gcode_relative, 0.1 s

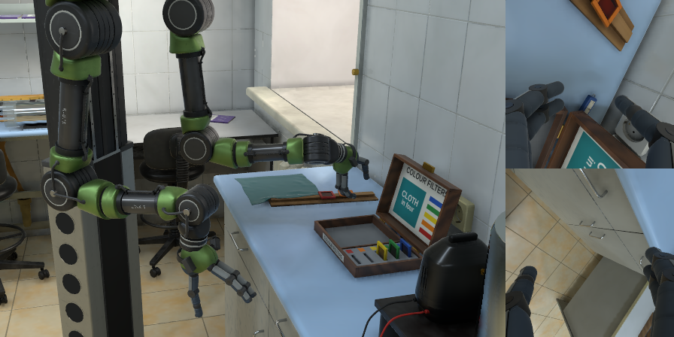R 400 -220 41, 52 0 -85, 85 0 52, 126, tips 0 -75 146, 12 74 147, -12 74 147. L 531 454 109, 28 48 -83, 40 73 56, 61, tips 0 40 145, 12 -39 147, -12 -39 147. Base. Camera 914 -1230 759, -38 86 -33, 91 40 1

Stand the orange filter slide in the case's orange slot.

T2 G91 G1 X-11.5 Y20.4 Z-0.7 A-5.0 B-0.1 C6.4 S61.9
